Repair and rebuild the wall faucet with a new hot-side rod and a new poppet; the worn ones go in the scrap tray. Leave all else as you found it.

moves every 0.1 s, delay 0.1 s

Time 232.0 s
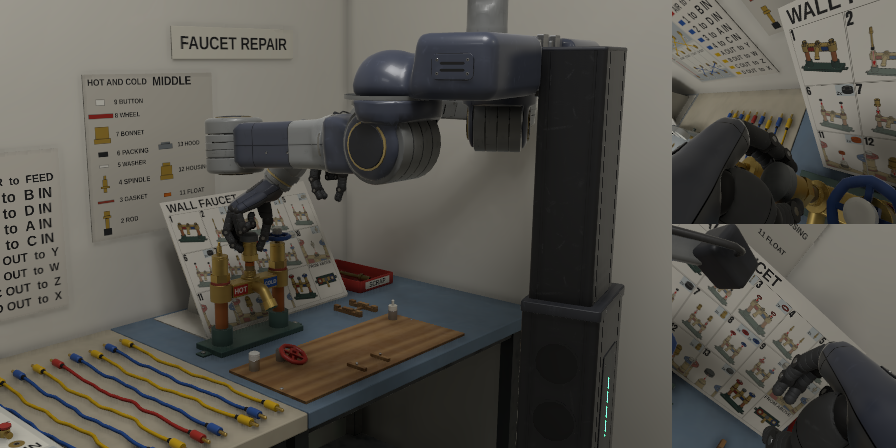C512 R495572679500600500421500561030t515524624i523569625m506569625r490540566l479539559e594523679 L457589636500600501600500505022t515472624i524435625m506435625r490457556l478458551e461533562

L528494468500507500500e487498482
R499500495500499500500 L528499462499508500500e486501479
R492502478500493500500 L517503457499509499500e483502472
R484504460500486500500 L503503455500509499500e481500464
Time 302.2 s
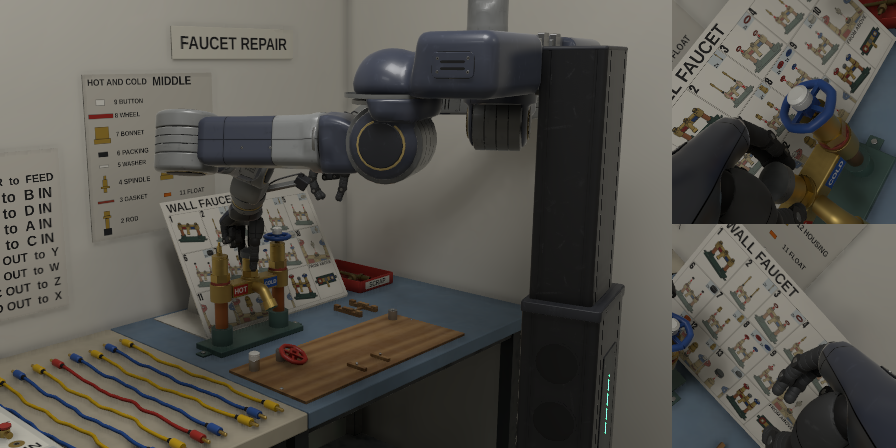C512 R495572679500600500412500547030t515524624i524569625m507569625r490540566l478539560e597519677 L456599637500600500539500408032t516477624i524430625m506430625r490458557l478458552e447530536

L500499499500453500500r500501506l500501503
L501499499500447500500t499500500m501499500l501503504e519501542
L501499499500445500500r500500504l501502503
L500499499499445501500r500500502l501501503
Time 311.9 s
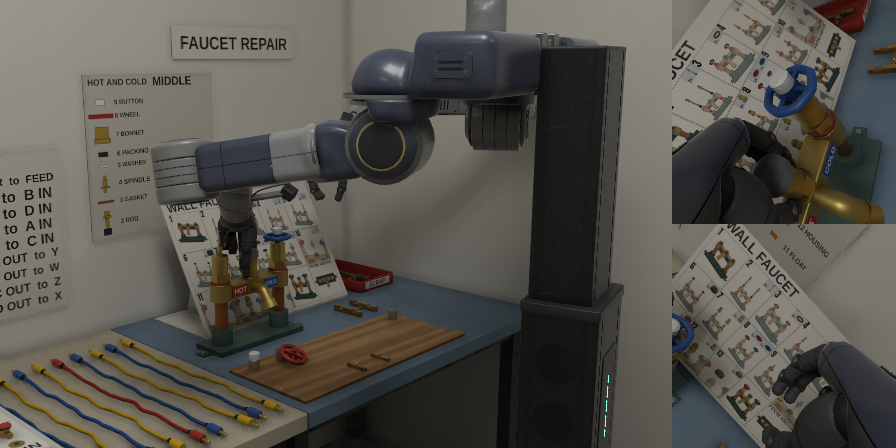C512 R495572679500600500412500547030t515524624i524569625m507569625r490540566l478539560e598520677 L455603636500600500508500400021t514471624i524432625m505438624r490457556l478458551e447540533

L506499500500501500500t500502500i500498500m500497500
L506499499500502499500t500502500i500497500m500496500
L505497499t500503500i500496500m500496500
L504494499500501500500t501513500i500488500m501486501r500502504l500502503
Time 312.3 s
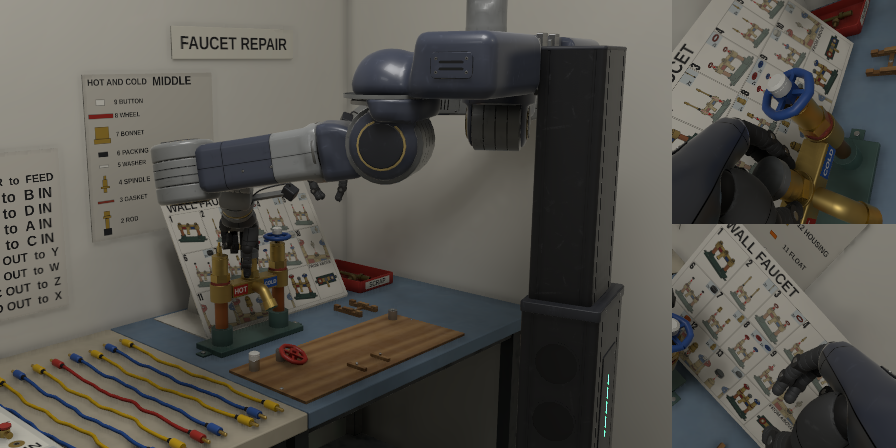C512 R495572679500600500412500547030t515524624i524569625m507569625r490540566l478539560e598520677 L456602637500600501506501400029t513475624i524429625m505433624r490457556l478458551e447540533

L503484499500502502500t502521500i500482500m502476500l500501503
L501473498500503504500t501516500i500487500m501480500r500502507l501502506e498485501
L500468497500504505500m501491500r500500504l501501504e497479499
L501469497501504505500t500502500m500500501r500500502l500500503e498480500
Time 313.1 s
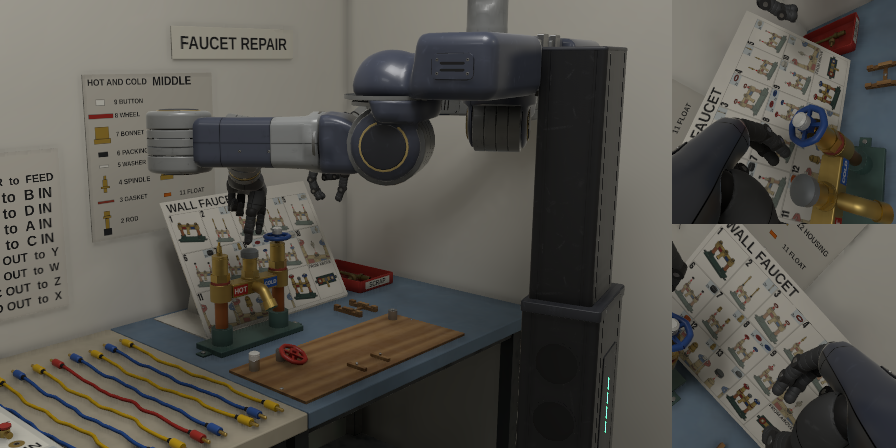C512 R495572679500600500412500547030t515524624i524569625m507569625r490540566l478539560e597520677 L458583634489599503496503400066t515494624i524412625m506413625r490459564l478460558e446528531

L528505461501507507500e497495475
L527514462500507507500r500501501e498498478
L524523467500506507500l501501501e498506483
Re498502501 L521530473501506507500e500515487
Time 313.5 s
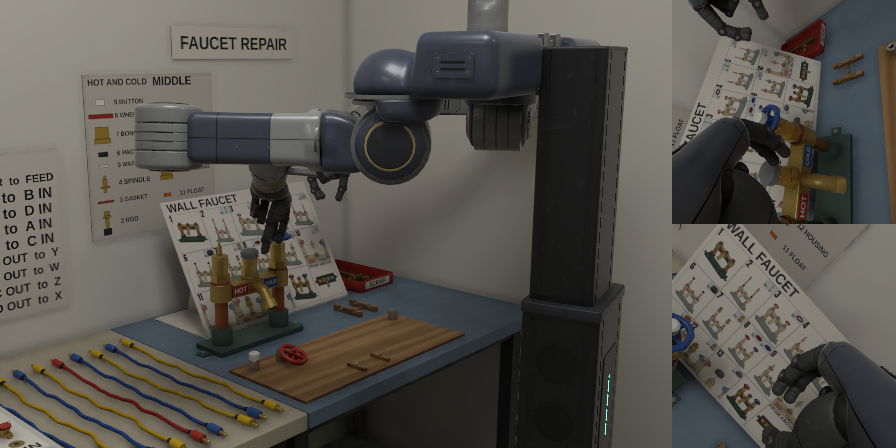C512 R495572678500600500412500547030t515524624i524569625m507569625r490540566l478539560e597520677 L470586618478597506486503401066t515494624i524412625m506413625r490460566l478460559e445526520

L518535476501506507500e501523490
L518540476501507507500e502529489
L517542476501507507500
L517541477501507507500
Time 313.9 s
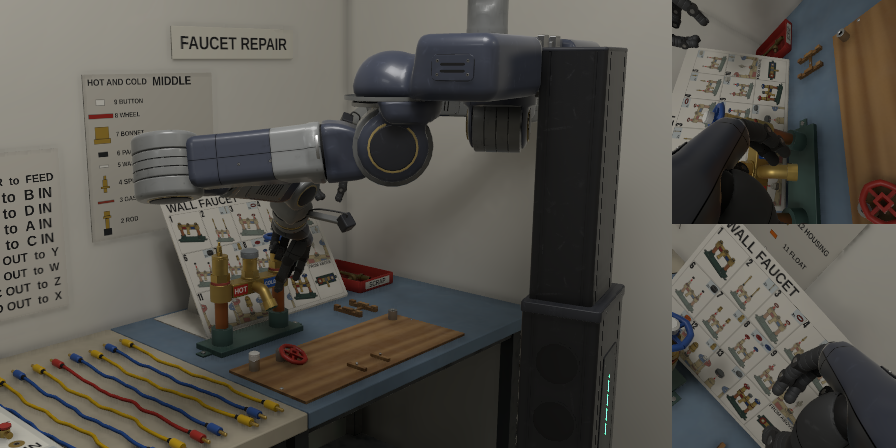C512 R495572679500600500412500547030t515524624i524569625m507569625r490540566l478539560e597521677 L478605607467594511475502403066t515494624i524412625m506413625r490460566l479461560e445539512

L515540480501506507500
L512538484501505507500
L508536490501505506500e510527493
L504531495501505505500e508519497
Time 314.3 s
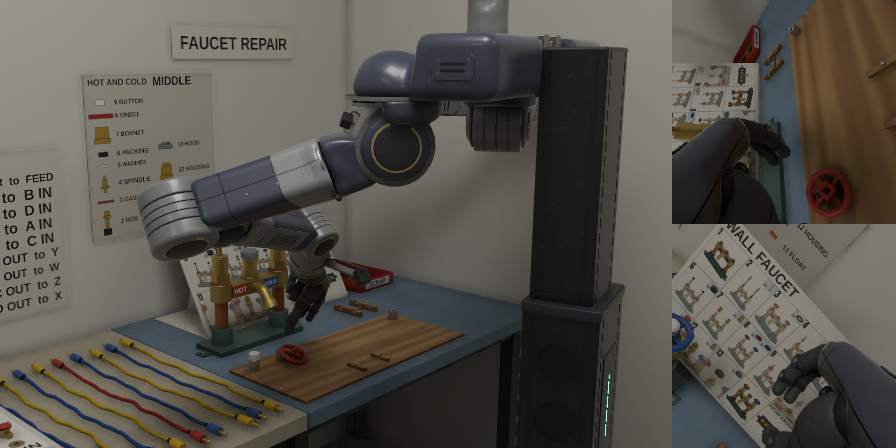C512 R495572679500600500412500547030t515524624i524569625m507569625r490540566l478539560e597521677 L483620601460591514468501405066t515494624i524412625m506413625r490460566l479461560e449552508

L501518498e504510499
L500506499e501503500
hold
L501499498
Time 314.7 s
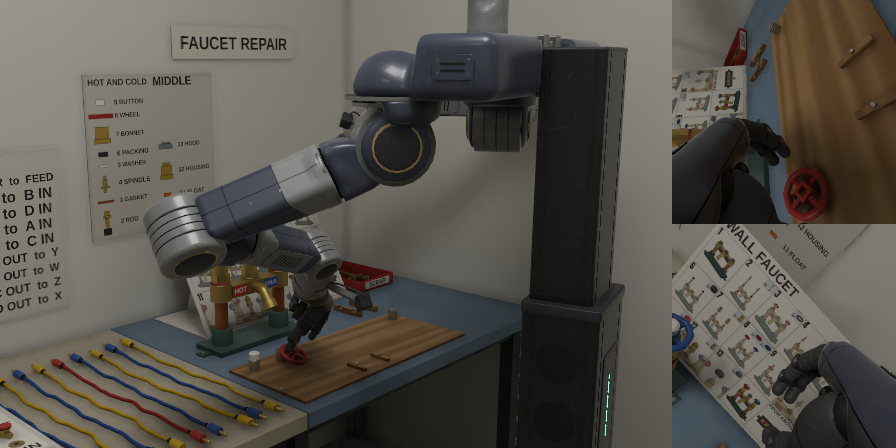C512 R495572679500600500412500547030t515524624i524569625m507569625r490540566l478539560e597521677 L483626601458589516464500407066t515494624i524412625m506413625r490460566l479461560e451557507

L500500499
L497505500
L495511501
L495512501
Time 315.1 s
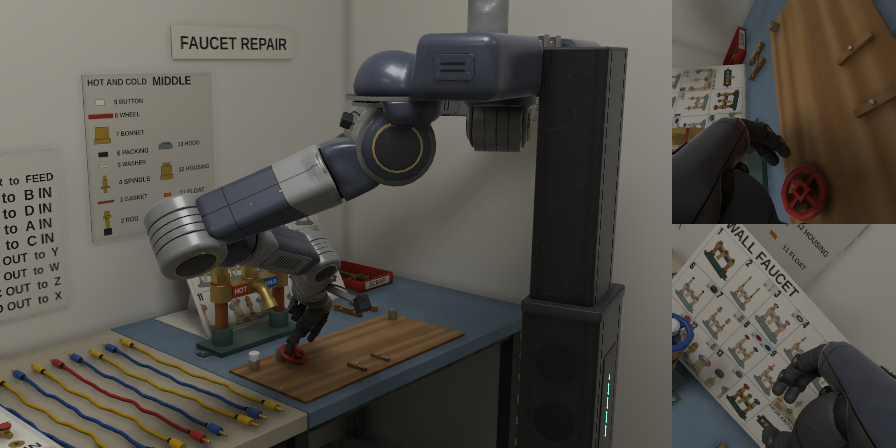C512 R495572679500600500412500547030t515524624i524569625m507569625r490540566l478539560e597521677 L482628601458589516464500407066t515494624i524412625m506413625r490460566l479461560e451558507

L495511501
L497508501
L498505500
hold
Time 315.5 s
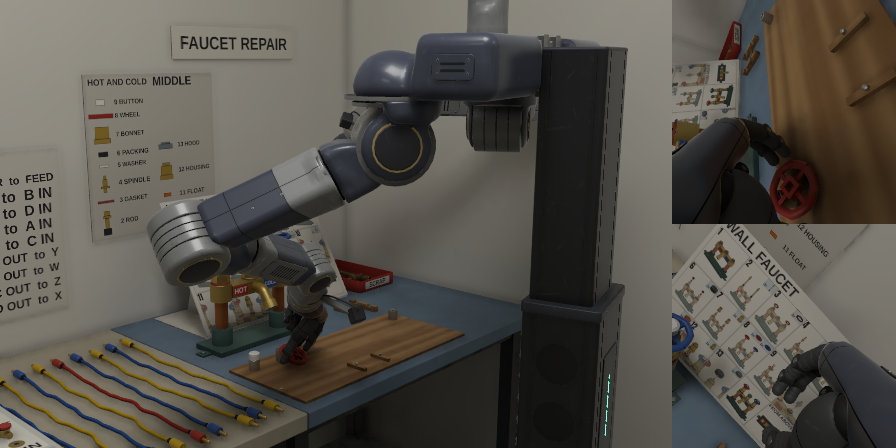C512 R495572679500600500412500547030t515524624i524569625m507569625r490540566l478539560e597521677 L480633602458589516464500407066t515494624i524412625m506413625r490460566l479461560e452560507

L500501499499500500500
L500500499
hold
Lt500494500i500504500m500504500
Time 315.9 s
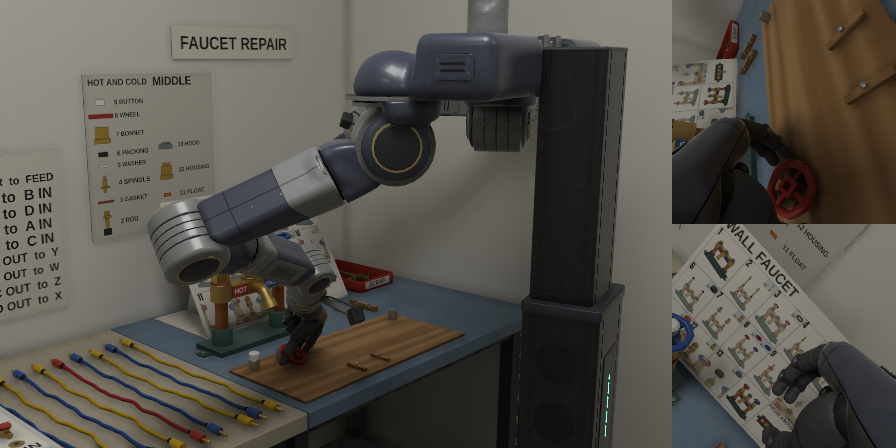C512 R495572679500600500412500547030t515524624i524569625m507569625r490540566l478539560e597521677 L480633602458589515464499407066t515494624i524412625m506413625r490460566l479461560e452560508

Li500505500m500505500
L501499500501499500500t500494500i500505500m500505500
L501499500501500500500t500495500i500505500m500505500
L501500499500502500500t500495500i500505500m500505500
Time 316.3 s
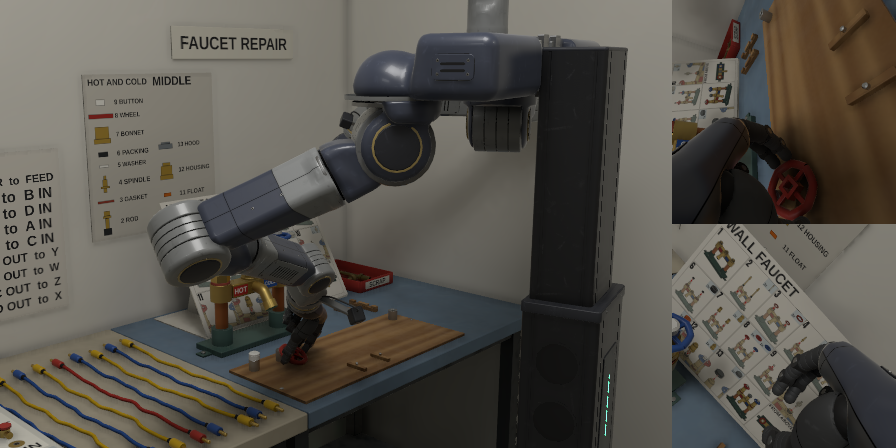C512 R495572679500600500412500547030t515524624i524569625m507569625r490540566l478539560e597521677 L480633602458589516465500406055t515488624i524418625m506418625r490460566l479461560e452560507

L500500499500500500500t500501500i500505500m500505500
Lt500498500i500501500m500501500
Lt501493500i500502500m500502499r500499498l500499498
L500500498500501500500t501489500m500503499r500500497l501500497
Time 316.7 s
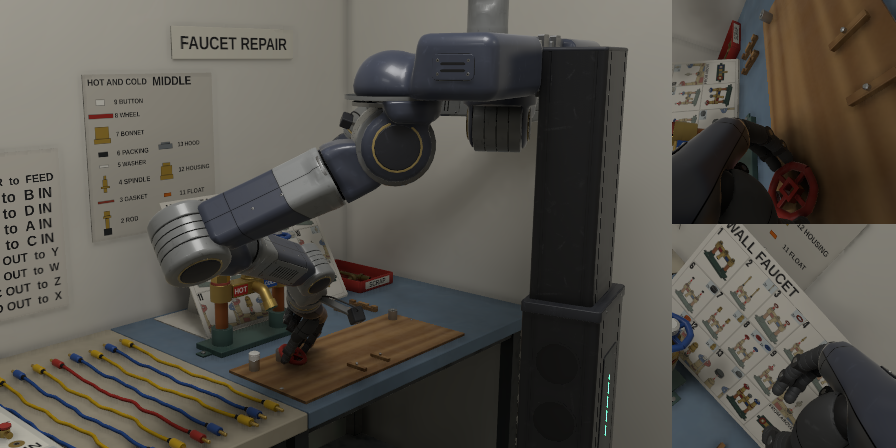C512 R495572679500600500412500547030t515524624i524569625m507569625r490540566l478539560e597521677 L480633602458589516465500406053t515488624i524421625m506420626r490460566l479461560e452560507

Lr500500497l501500497
L500500499500499500500t501490499i500505499m500505499r500500497l501500497
L501500499500499500500t501491499r500500497
L501500499500501500500r500500497l500500498
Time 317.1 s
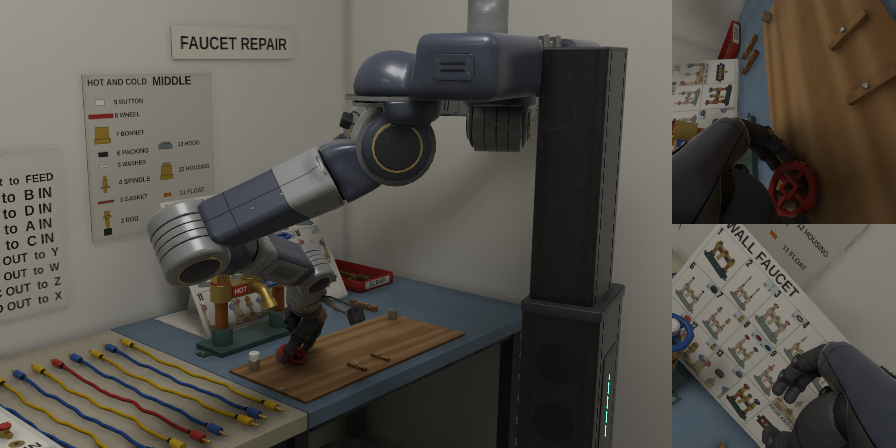C512 R495572679500600500412500547030t515524624i524569625m507569625r490540566l478539560e597521677 L480633602458589516465500406051t515486625i524420625m506420625r490460562l479461556e452560507

Lr500500497l500500498
L500499499500500500500
L500494499i499504500r500499497l500499498
L500488499500499500500
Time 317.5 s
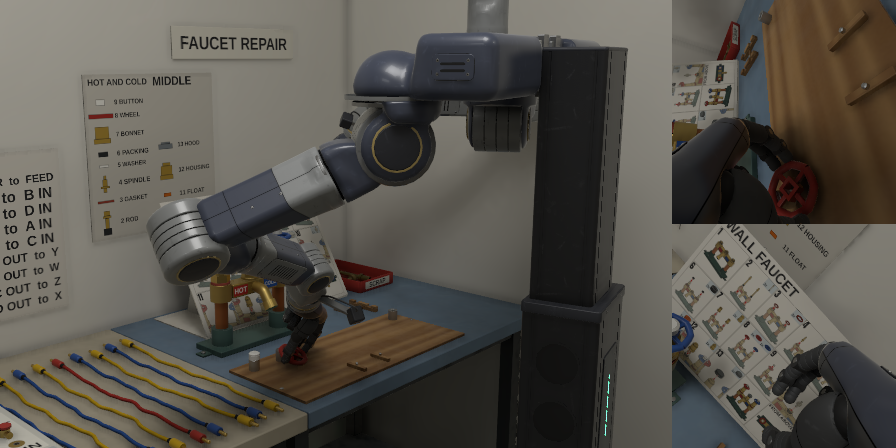C512 R495572679500600500412500547030t515524624i524569625m507569625r490540566l478539560e597521677 L480632602458589516464500407051t515486625i524421625m506420625r491460558l479460553e452559508

L499487499500495496500
L498489499499491491500r499499499l500499499
L497491499499488489500
L497493499499487488500e498495499
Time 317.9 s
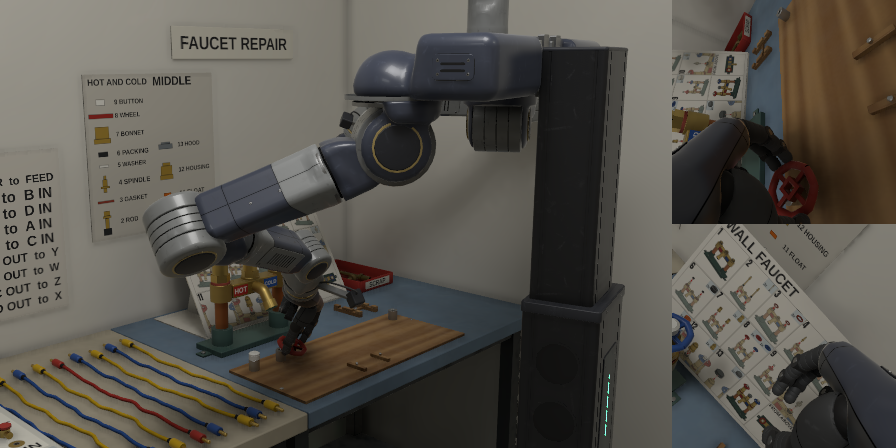C512 R495572679500600500412500547030t515524624i524569625m507569625r490540566l478539560e597521677 L479627602466594510476502403051t515486625i523420625m506420625r490459557l478459552e451557507

L497493499498487487500r500498499l500499499e498495499
L497493499498487487500e499496498
L497493499499487488500
L496494499499487488500
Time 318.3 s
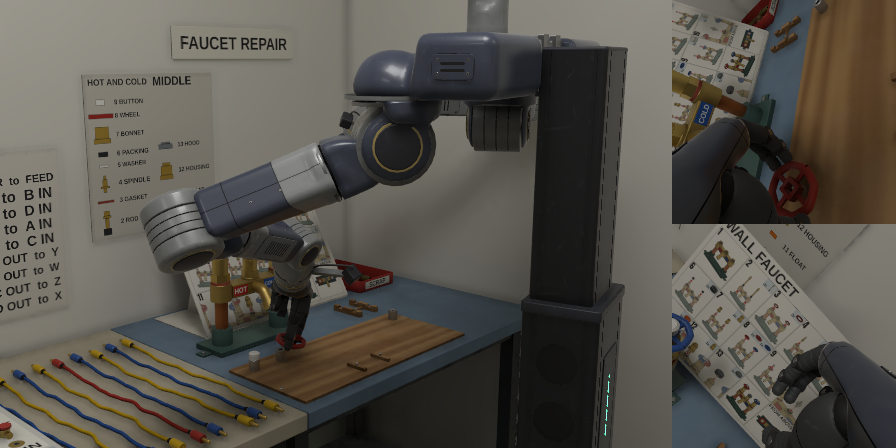C512 R495572679500600500412500547030t515524624i524569625m507569625r490540566l478539560e597521677 L479625601484599503496503400051t515486625i523420625m506420625r490457556l478458551e451555505

L496494499499487487500
L497494499499488488500
L499496499499492493500
L500498499
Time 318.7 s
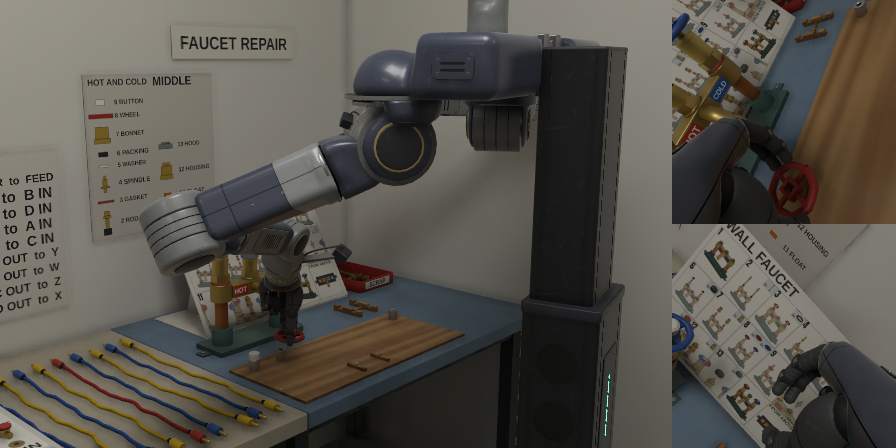C512 R495572679500600500412500547030t515524624i524569625m507569625r490540566l478539560e597521677 L478623601500600500513500401051t515486625i523420625m506420625r490457556l478458551e451556504

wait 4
L501500499
L501500500
hold
hold
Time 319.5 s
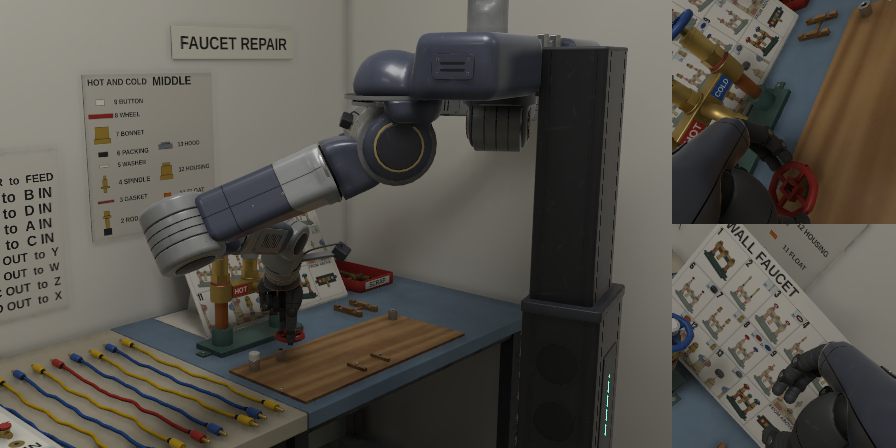C512 R495572679500600500412500547030t515524624i524569625m507569625r490540566l478539560e597521677 L478623601500600500513500401051t515486625i523420625m506420625r490457556l478458551e451556504

hold
Lt499491499m500504500
hold
hold
hold
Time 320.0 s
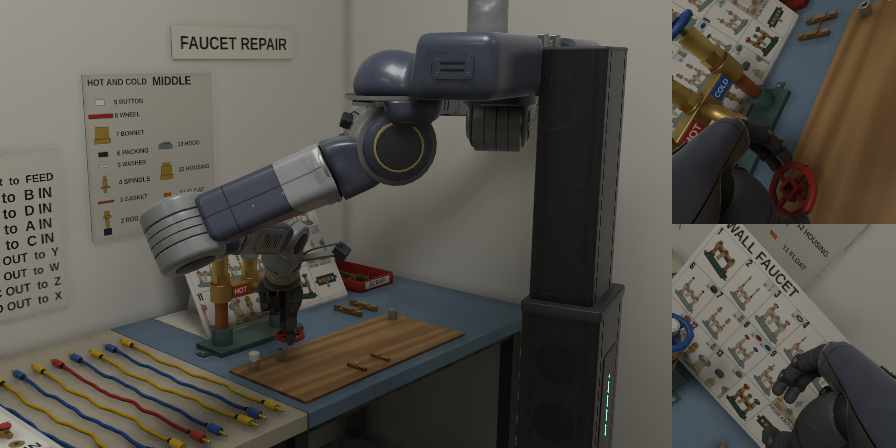C512 R495572679500600500412500547030t515524624i524569625m507569625r490540566l478539560e597521677 L478623601500600500513500401051t514486624i523420625m506420626r490457556l478458551e451556504

hold
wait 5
L494506505t502491499i500504500m500505499
L488513510
L489515508
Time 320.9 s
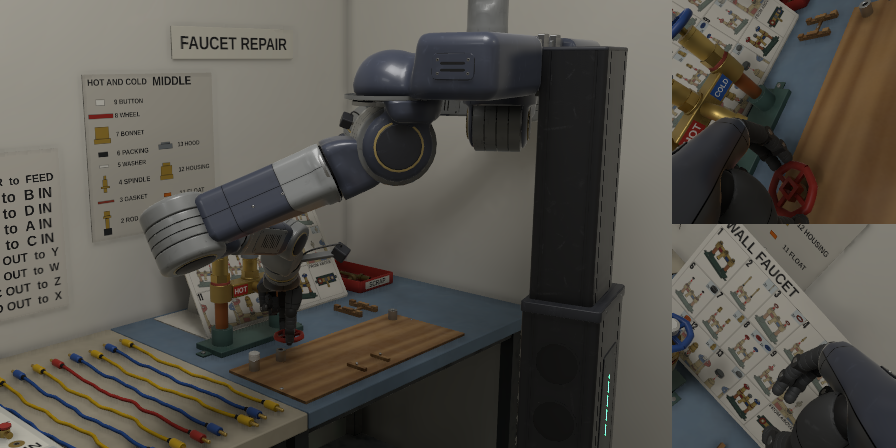C512 R495572679500600500412500547030t515524624i524569625m507569625r490540566l478539560e597521677 L476625603500600500513500401051t515486624i524420625m506420626r490457556l478458551e451557506

L494513504
L499507500
hold
hold
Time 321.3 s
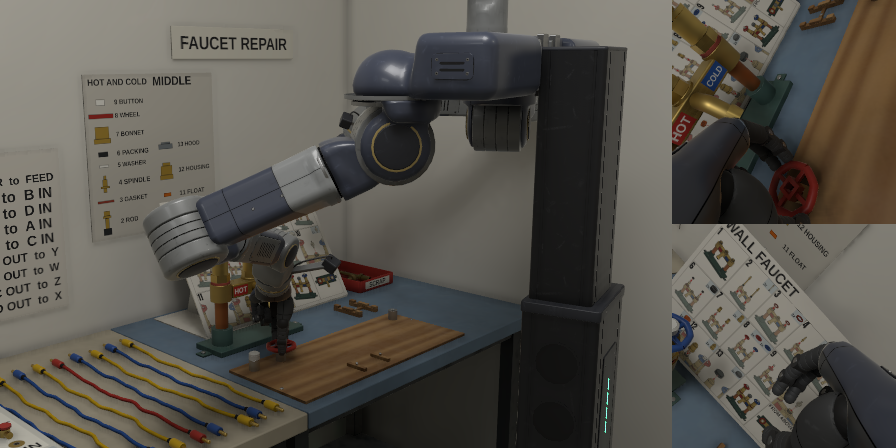C512 R495572679500600500412500547030t515524624i524569625m507569625r490540566l478539560e597521677 L474630605500600500513500401051t515486624i524420626m506420626r490457556l478458551e452558507

L500500499
hold
hold
hold
hold
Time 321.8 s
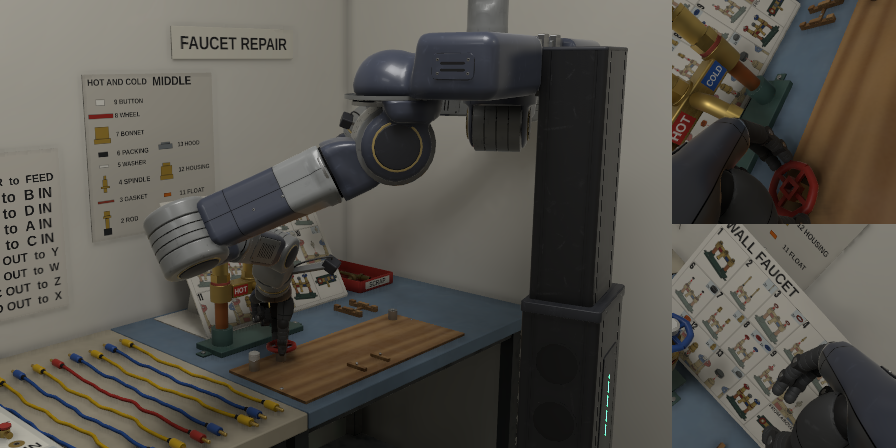C512 R495572679500600500412500547030t515524624i524569625m507569625r490540566l478539560e597521677 L474630605500600500513500401051t515486624i524420626m506420626r490457556l478458551e452558507

hold
hold
hold
Lt499491499
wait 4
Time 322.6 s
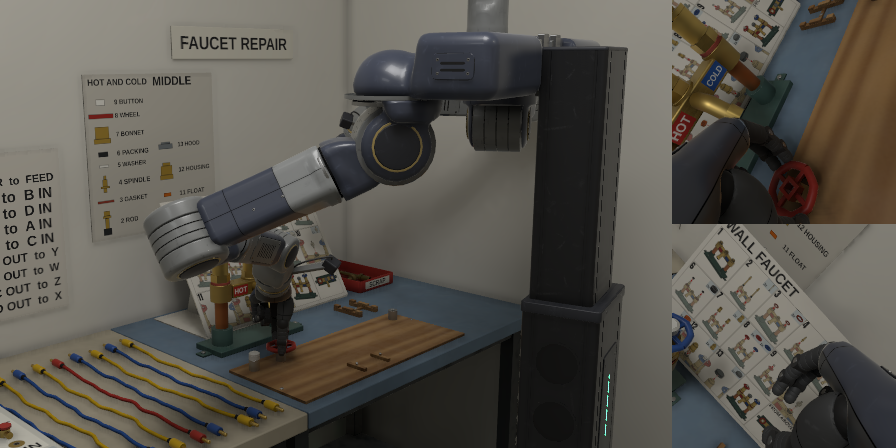C512 R495572679500600500412500547030t515524624i524569625m507569625r490540566l478539560e597521677 L474630605500600500513500401051t515486624i524420626m506420626r490457556l478458551e452558507

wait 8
L500492499e496491502
L500483499
L500474500500499499500
L500468500500498499500
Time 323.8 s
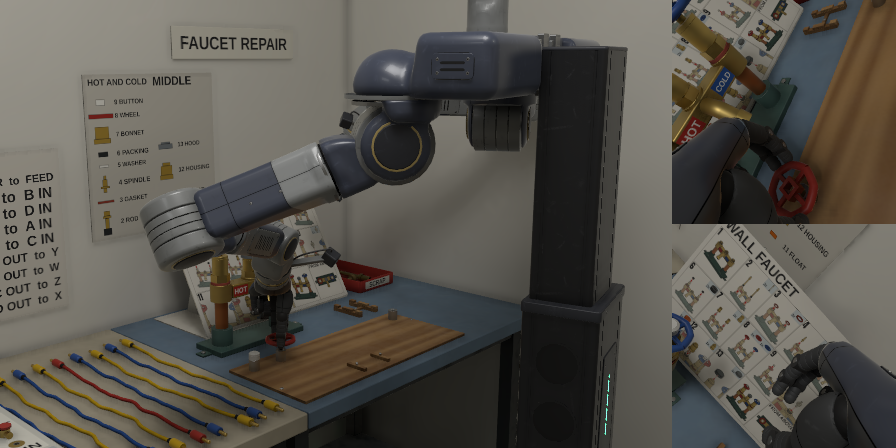C512 R495572679500600500412500547030t515524624i524569625m507569625r490540566l478539560e597521677 L473623605500600500513500401051t514486624i524420626m506420626r490457556l478458551e450554507

L499465500500497500500
L498464500500497500500t501491499
L499464501500497500500e493478502
L499465501500497500500e494478504
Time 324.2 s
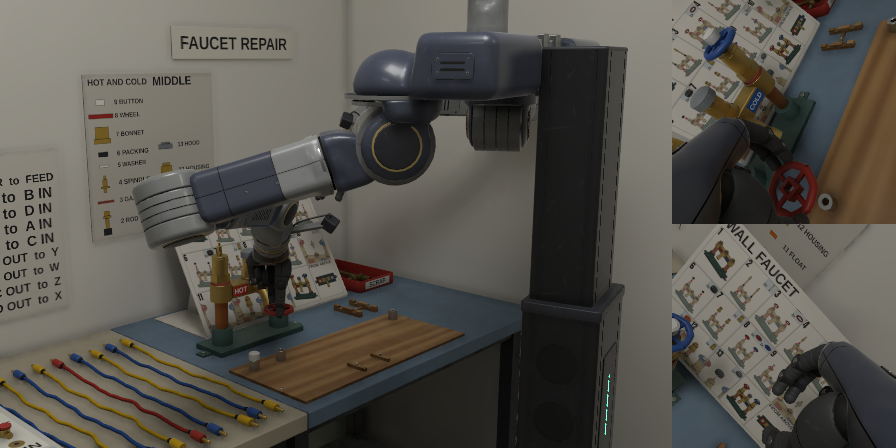C512 R495572679500600500412500547030t515524624i524569625m507569625r490540566l478539560e597521677 L472608605500600500518500402051t515486624i524420626m506420626r490457556l478458551e447546507

L499465501500498500500e495479503
L498466500500498500500e496479502
L496469501500497500500
L495471503500497500500
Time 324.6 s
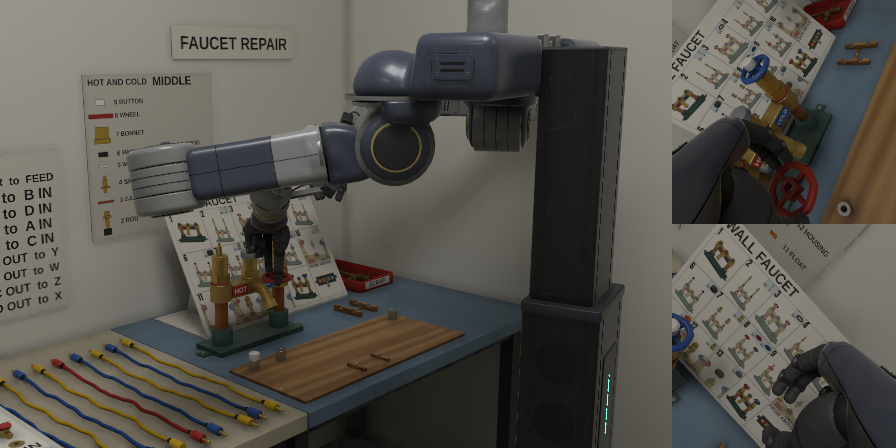C512 R495572679500600500412500547030t515524624i524569625m507569625r490540566l478539560e597521677 L471593606500600500522500402051t515486624i524420626m506420626r490457556l478458551e445537508

L493474504500498500500
L490478505500498500500
L486482508500497500500
L482484510500497500500e499490507
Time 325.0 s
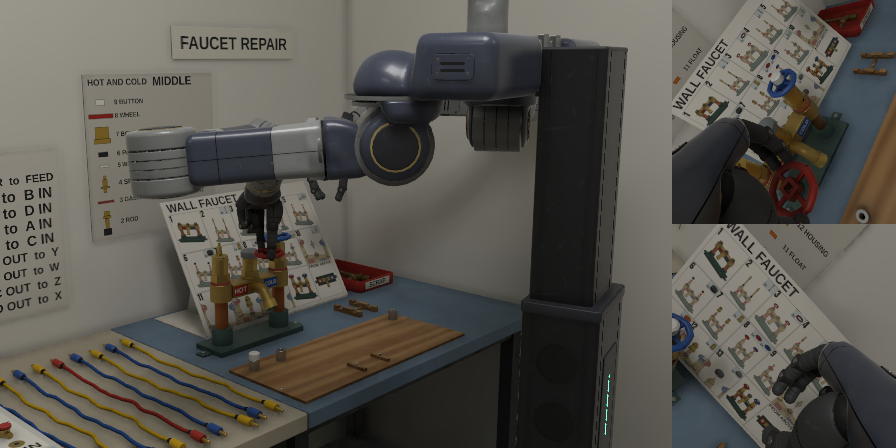C512 R495572679500600500412500547030t515524624i524569625m507569625r490540566l478539560e597521677 L467584609500600500526500403051t515486624i524420626m506420626r490457556l478458551e445532510

L479489512500497500500e499491508
L476493514e499495508
Re498496500 L474497515500498500500
L473499515501497500500
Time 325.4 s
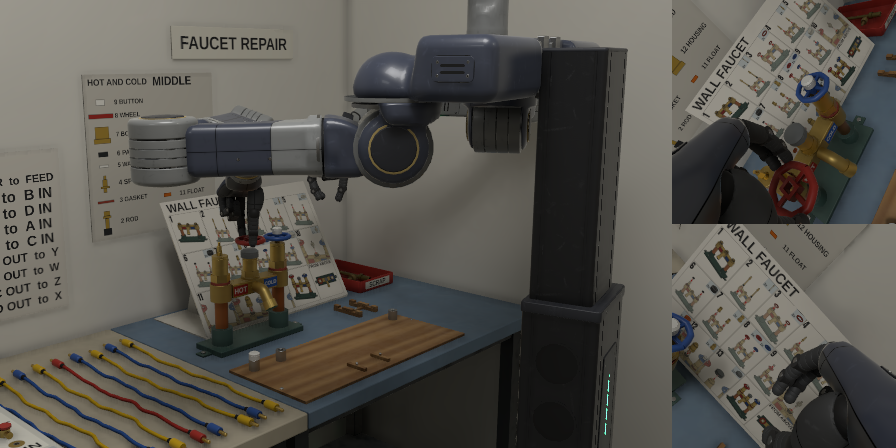C512 R495572679500600500412500547030t515524624i524569625m507569625r490540566l478539560e597520677 L456581615501600499529499404051t515486624i524420626m506420626r490457556l478458551e444529514

L473500515501497501500
L475500514500498501500
L480500512500498500500
L485501508
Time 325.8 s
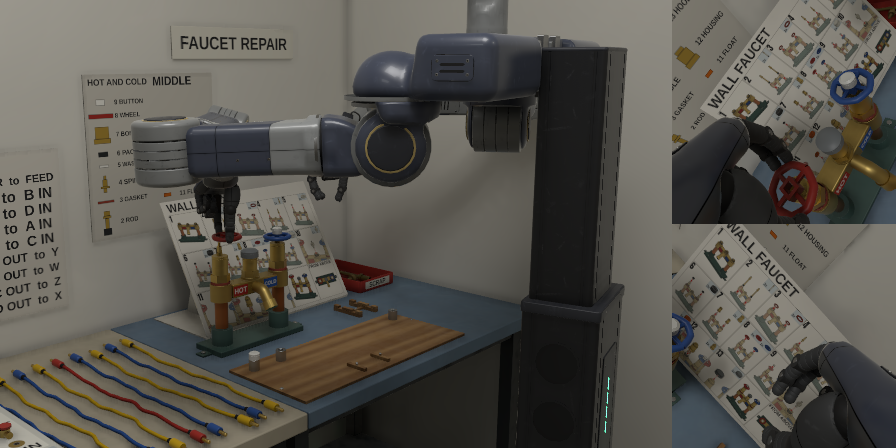C512 R495572679500600500412500547030t515524624i524569625m507569625r490540566l478539560e597520677 L446581621500600500532500405051t515486624i524420626m506420626r490457556l478458551e444530517

L492500503
L498499500
hold
hold
L501502499
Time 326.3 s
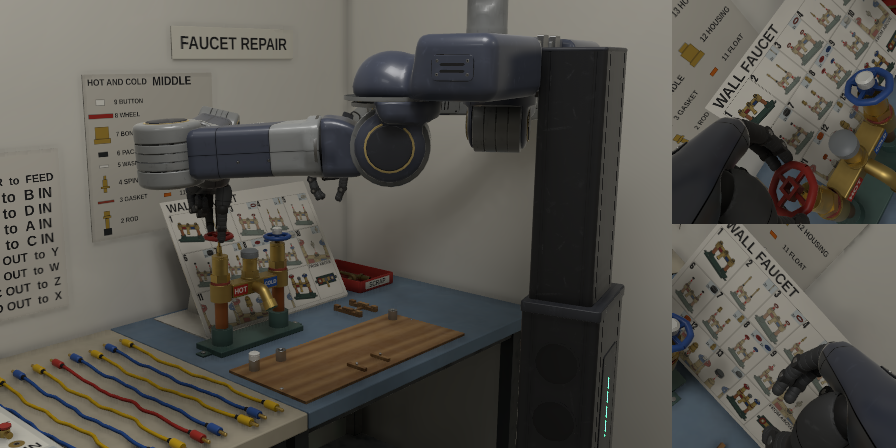C512 R495572679500600500412500547030t515524624i524569625m507569625r490540566l478539560e597520677 L443581623500600500533500405051t515486624i524420626m506420626r490457556l478458551e445531520

L501503499
L500503499
L500503498
L501504498
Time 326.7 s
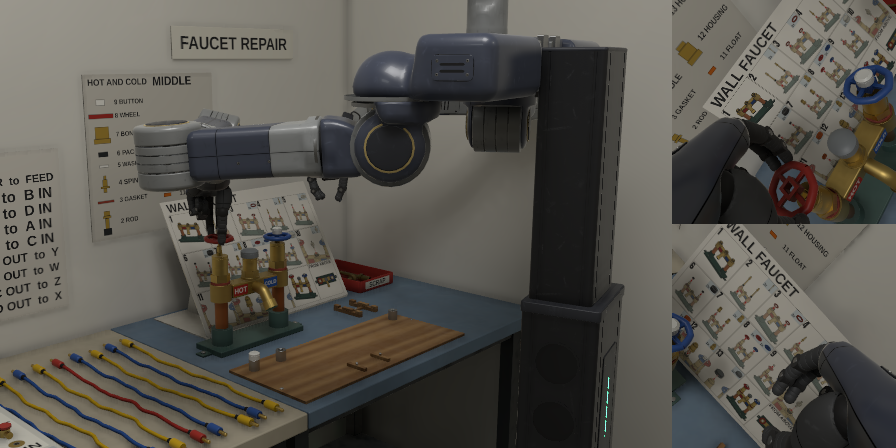C512 R495572679500600500412500547030t515524624i524569625m507569625r490540566l478539560e597520677 L443583623500600500533500405051t515486624i524420626m506420626r490457556l478458551e445532520

L501506498e500499500
L501507499e500500500
L500507499
L501508499
